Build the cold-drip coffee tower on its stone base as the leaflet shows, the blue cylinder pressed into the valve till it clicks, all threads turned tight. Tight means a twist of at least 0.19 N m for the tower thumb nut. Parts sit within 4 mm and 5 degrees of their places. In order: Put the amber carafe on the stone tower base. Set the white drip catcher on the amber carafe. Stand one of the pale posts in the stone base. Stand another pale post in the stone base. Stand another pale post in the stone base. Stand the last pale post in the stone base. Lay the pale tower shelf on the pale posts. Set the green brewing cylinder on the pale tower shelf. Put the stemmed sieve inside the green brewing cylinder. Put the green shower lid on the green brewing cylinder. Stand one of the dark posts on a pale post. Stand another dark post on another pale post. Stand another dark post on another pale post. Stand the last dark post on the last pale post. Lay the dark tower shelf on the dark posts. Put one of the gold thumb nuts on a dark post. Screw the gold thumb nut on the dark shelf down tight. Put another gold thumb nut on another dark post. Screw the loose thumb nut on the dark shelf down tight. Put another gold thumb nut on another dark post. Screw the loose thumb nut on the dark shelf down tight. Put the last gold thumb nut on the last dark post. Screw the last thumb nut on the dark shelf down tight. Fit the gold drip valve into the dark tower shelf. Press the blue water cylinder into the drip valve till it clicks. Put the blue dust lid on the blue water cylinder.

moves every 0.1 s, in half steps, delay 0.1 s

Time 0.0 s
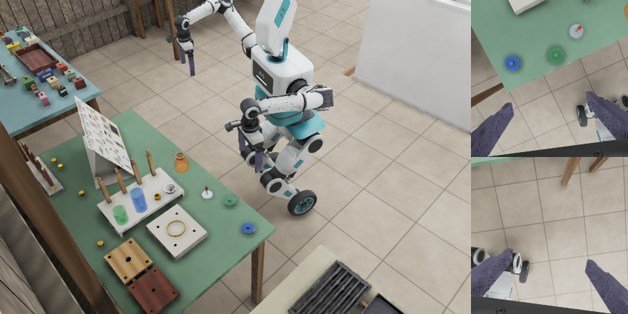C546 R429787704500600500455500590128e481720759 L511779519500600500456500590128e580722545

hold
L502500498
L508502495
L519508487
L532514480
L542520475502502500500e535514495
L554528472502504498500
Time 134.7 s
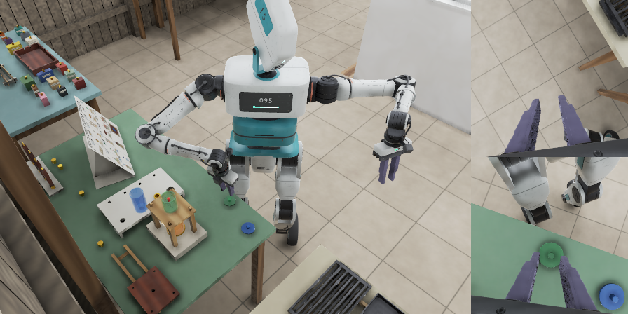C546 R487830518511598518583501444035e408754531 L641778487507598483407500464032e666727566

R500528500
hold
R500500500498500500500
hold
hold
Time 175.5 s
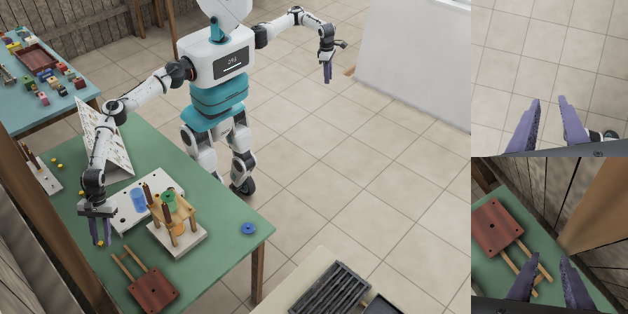C546 R376802434496591460400499508036e379728537 L614778657516598493459500409032e577726729

R496500502 L500500498 B500500520
B500500509
R496500502 L500500498 B492500502
B478500500
B465500500
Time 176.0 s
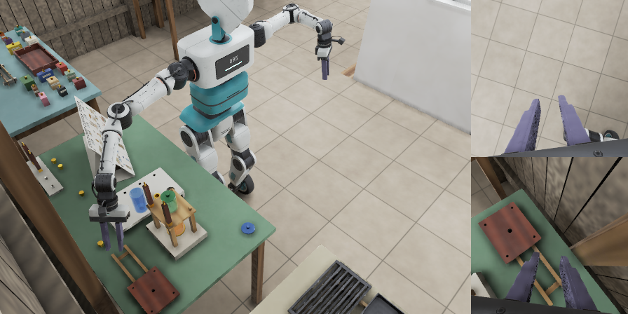C546 R385802431498592460400499503036e385728532 L612778665516598494464500407032e571726736

B459500500
B465500500
B480500501
B495500498
B502500489
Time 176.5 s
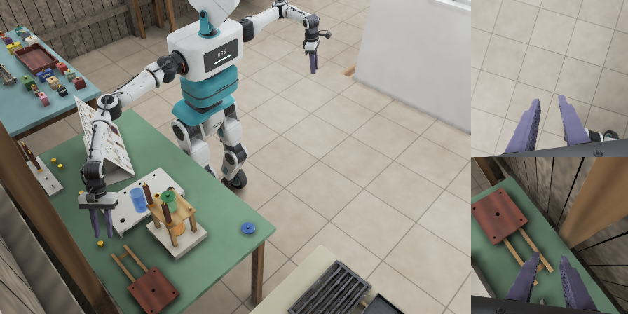C546 R373801444499591459400500503036e373728545 L600778678517598493464500407032e558726749

B502500477
R496498502 B501500466
R494498502 L498498500 B500500456
B499500447
R500502500 L500500496 B499500440
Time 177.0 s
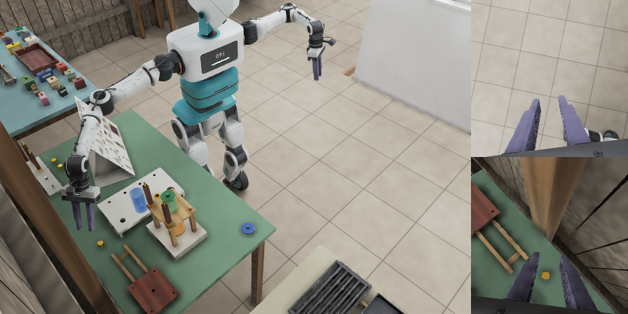C546 R348801455494591460401499515036e363728554 L602778659516598492453500412032e568726738

R498500502 B500500433
R498500502 B500500428
B500500424
B500500423
L500500500 B500500423
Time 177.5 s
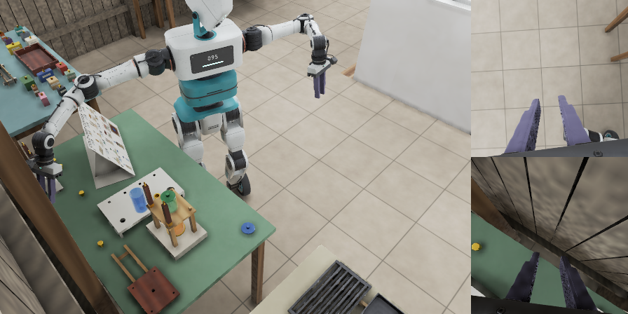C546 R293801496482591463410500543036e335728589 L597778616512598488429500430032e588726698

R500500500 B500500424
R500500500500502500500 B500500427
B500500433
B500500439
B500500447
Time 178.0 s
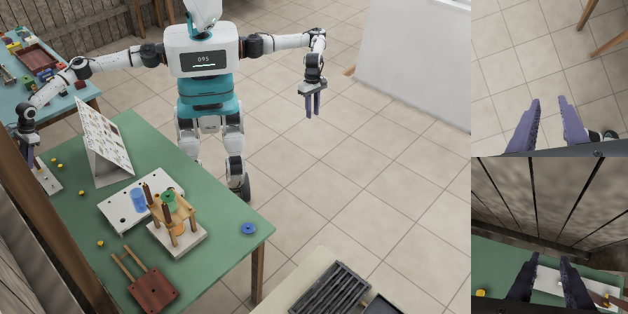C546 R259801541474591469424500564036e324728618 L583778583509598485414500449032e594726668

R500500498 B500500456
R502500498 L502500502 B500500466
R502500498 B500500476
R500500498 B500500487
R500500496500498500500 L502500502
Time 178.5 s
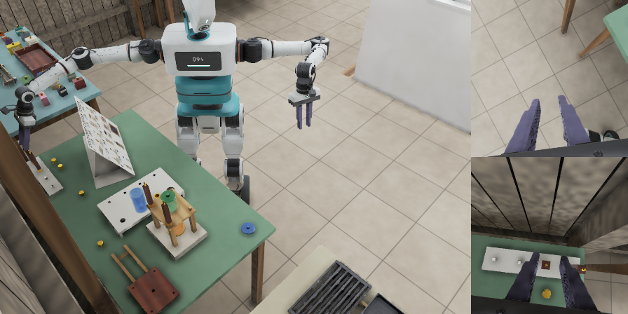C546 R246802569470591473433500574036e319728639 L572778567507598484408500462032e595726647

hold
hold
hold
hold
R504520494500498500500
R507542490
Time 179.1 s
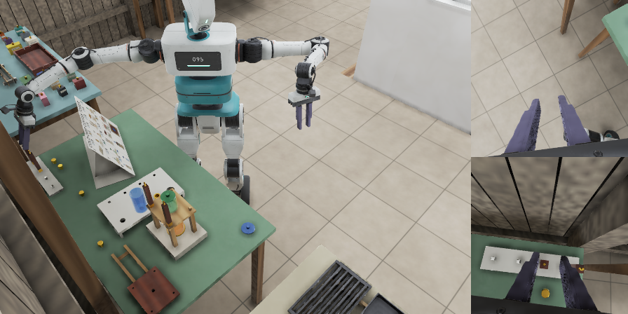C546 R246802569470591472432500574036e319728639 L572778567507598484408500462032e594726647

R505560492
R500568496
R500572500
R500570500
R500558500
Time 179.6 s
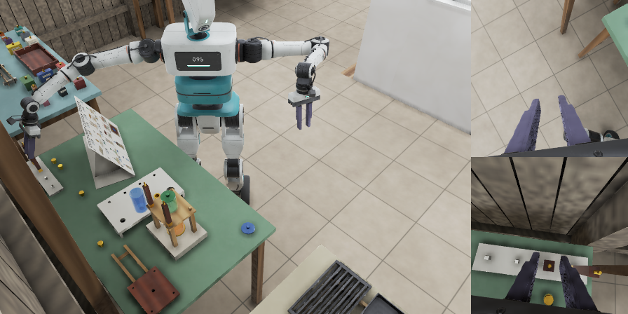C546 R247820567470591472432500573036e321736633 L572778567507598484408500462032e594726647

R500542500500500500464
R500522500
hold
hold
hold
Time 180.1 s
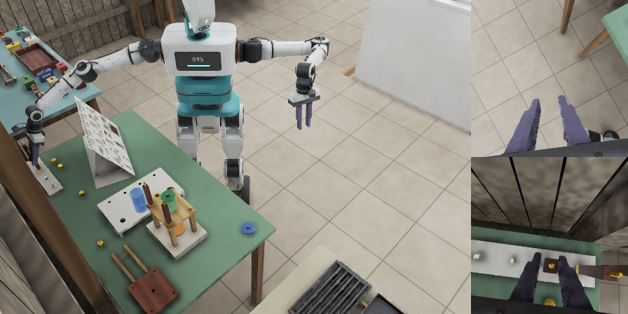C546 R247827567470591472432500573019e322740630 L572778567507598484408500462032e594726647

hold
R500494500
R500476500
R500454500
R500426502
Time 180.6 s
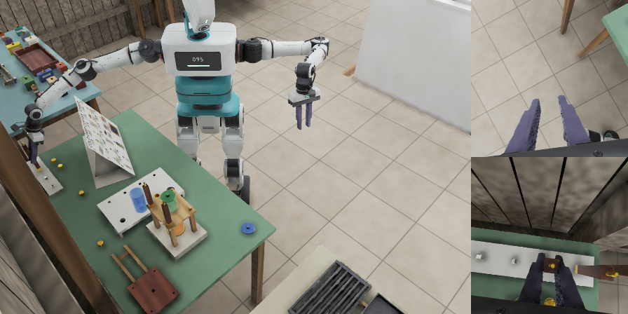C546 R247822567470591472432500573017e321736632 L572778567507598484408500462032e594726647

R506408496500496500500
R534412475502490498500
R564432451504482498500
R585452434506476498500
R596464427506474496500
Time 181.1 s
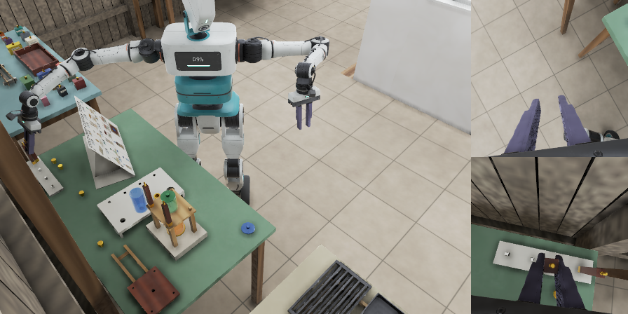C546 R256803560473592472425499566017e319729638 L572778567507598484408500462032e594726647

R598468425504472496500
R598470425504472496500
R598468425504472496500e505502458
R598468423504472496500
R598468425504472496500
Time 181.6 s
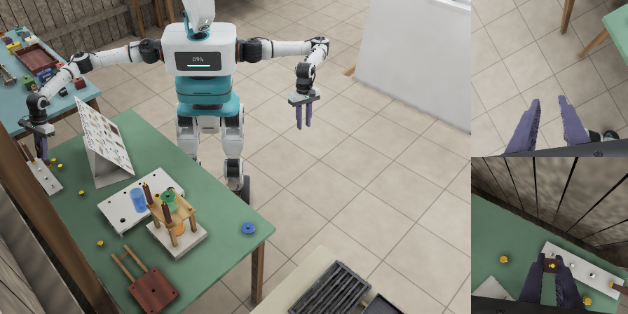C546 R286793538484594470409498542017e321730629 L572778567507598484408500462032e594726647

R600470426504474498500
R598470427502474498500
R600470428502472498500
R604470432500472496500
R607472436500472496500e526492444
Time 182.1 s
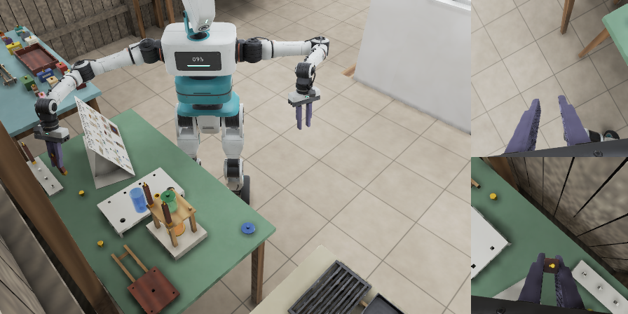C546 R311785520493595470402499519017e325731616 L572778567507598484408500462032e594726647

R611474444500470498500
R614474451500470498500
R618480457498472498500
R619484463498472498500
R623484471498472498500
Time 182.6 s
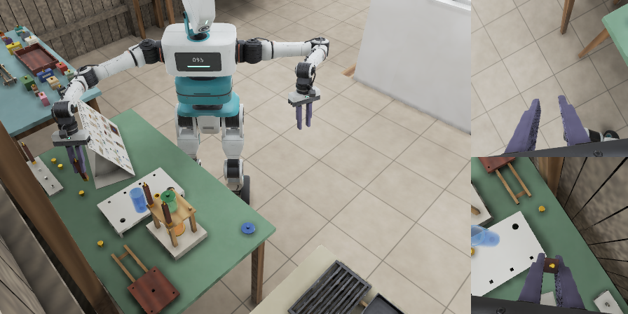C546 R342779506502595469400500492017e333730601 L572778567507598484408500462032e594727646

R626486478498472496500
R626488484498472496500e531500466
R625490486498472498500e535498465
R627490486496472498500e537498465
R627492488496472498500e541500463
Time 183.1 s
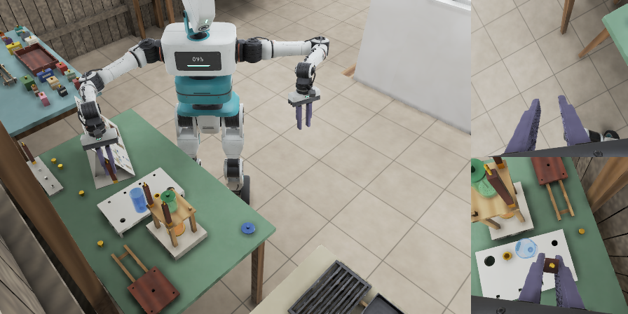C546 R376775500513594470406502466017e342730591 L572778567507598484408500462032e594726647

R625490488494472498500e545500461
R625490486494472498500e551500462
R625490486494474496500e557498460
R625490488494474496500e561500463
R621498487492474497500e561500467
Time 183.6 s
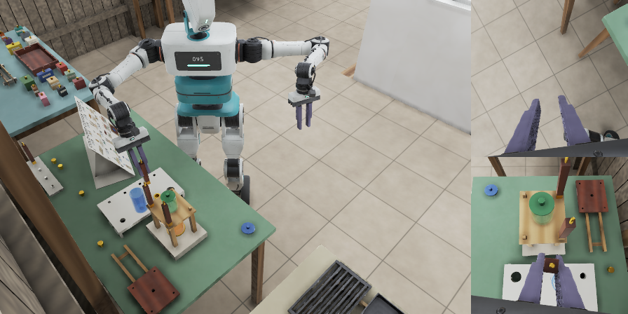C546 R411773497523593470418502443017e356730580 L572778567507598484408500462032e594726647

R607510488492476499500
R569526493496484498500
R530536498498494498500
R506526498
hold
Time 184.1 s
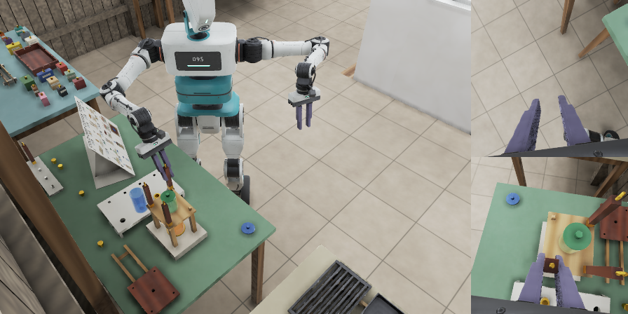C546 R431778495528591470427500431017e368732574 L572778567507598484408500462032e594726647

hold
hold
R500502500
R502506500500498500500
R502512500
R500516500
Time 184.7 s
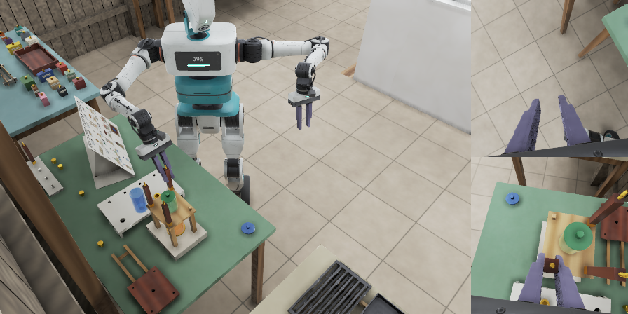C546 R431780495528591470428500431017e368733574 L572778567507598484408500462032e594726647

R500512500
R500504500
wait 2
R500508500
R500518500
R500514500
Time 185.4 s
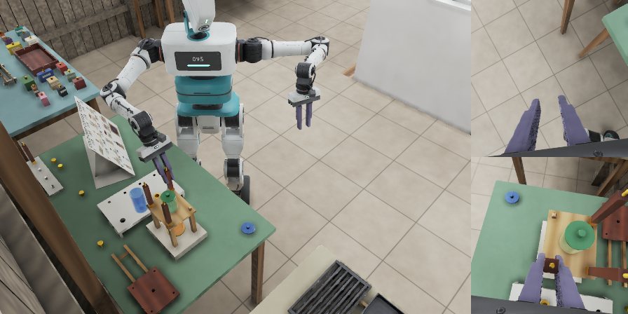C546 R431782495528591470428500431017e368735574 L572778567507598484408500462032e594726647

R500504500500500500515
hold
hold
hold
hold
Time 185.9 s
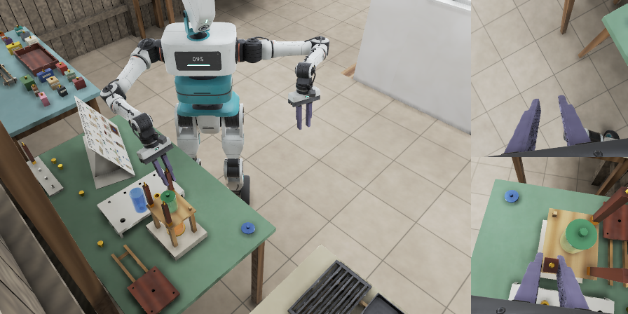C546 R431784495528591470428500431032e368736575 L572778567507598484408500462032e594726647

hold
R500496500
R500474500
R500444500
R500420500
R500408500
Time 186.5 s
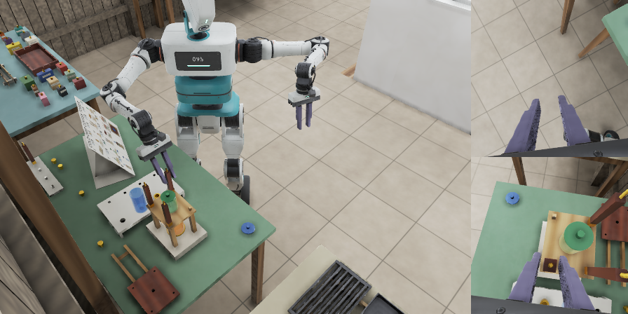C546 R431778495528591470428500431032e368733574 L572778567507598484408500462032e594726647

R496402502e511442493 Le500500498
R485406507500504502500
R444442524502514502500
R405482541504522502500
R382504549504526504500
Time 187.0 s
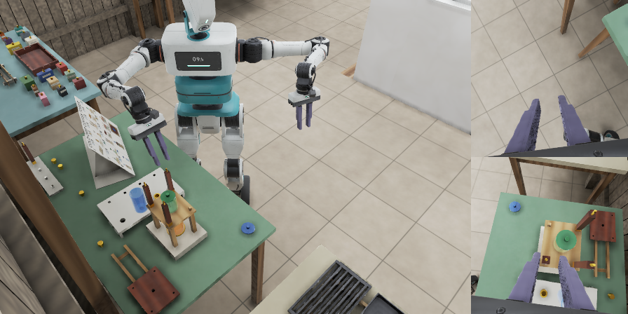C546 R423755499525592469423499436032e361722577 L572778567507598484408500462032e594726647

R380506551504526504500
R382506551504526504500e417504560
R382506551504526504500
R380506553504526502500
R382506553504528502503
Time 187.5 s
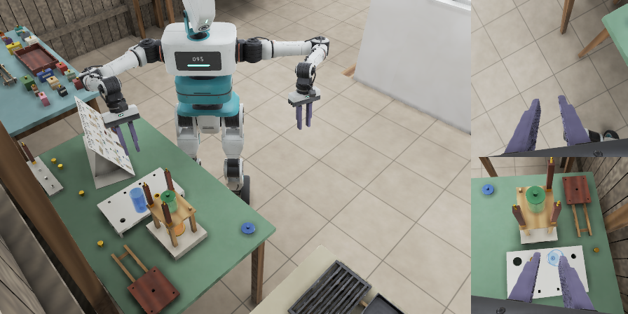C546 R391756512514593466410497457032e339724593 L572778567507598484408500462032e594726647

R384506551502528504500
R384504549502526504500
R382504551502526504500
R382502551500526504500
R384502551498526502500
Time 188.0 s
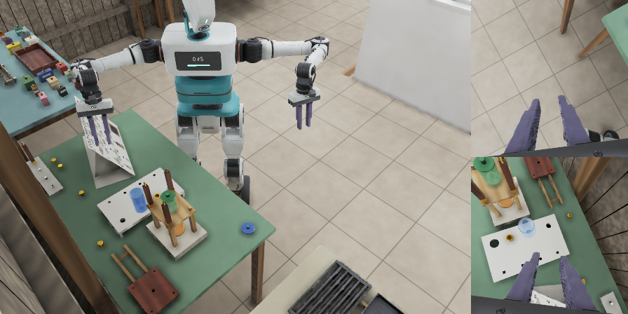C546 R361757525503593464402495479035e328725610 L572778567507598484408500462032e594726647

R384504551498526502500
R384506551498526504500
R384508549498528504500
R384512549498528504500
R384516549496526504500
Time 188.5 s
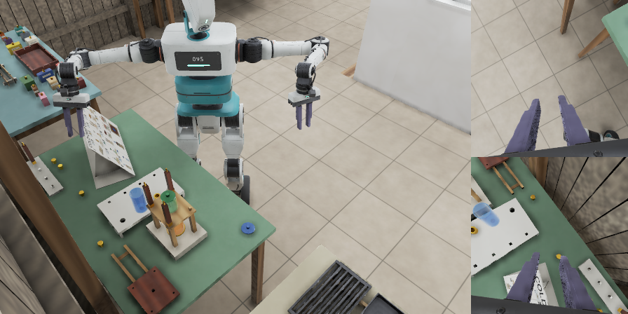C546 R326758540491592462400493507035e319724636 L572778567507598484408500462032e594726647

R384522551494526502500
R386526551494526502503
R388530549494526504500e500492556
R388534547494526504500e502496548
R388536547492526503500e505496544
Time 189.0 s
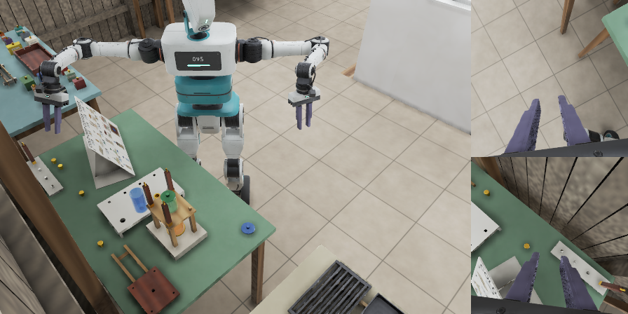C546 R297765552481590461405492529038e319721651 L572778567507598484408500462032e594726647

R390540548492526503500
R392542548492526503500
R392544548492526503500
R390544548490526503500
R390542548490526501500
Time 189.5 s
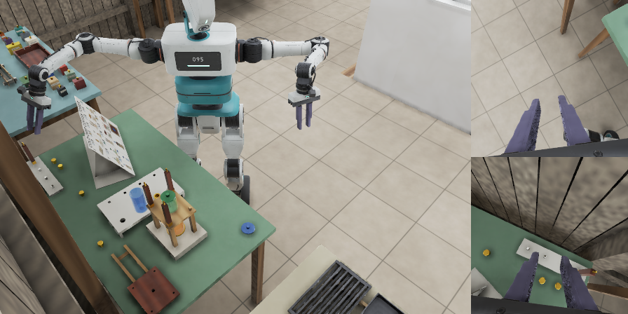C546 R264777567468586460416494554038e320720660 L572778567507598484408500462032e594726647

R392542548490524501500
R396546546490524503500
R409560539490522503500
R428572528492518503500
R457566517494510504500
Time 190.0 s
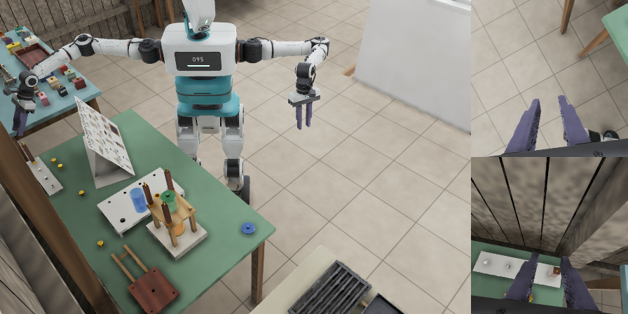C546 R236791579459582460430499571038e319723654 L572778567507598484408500462032e594726647

R484552505498504502500
R498530500
hold
hold
hold
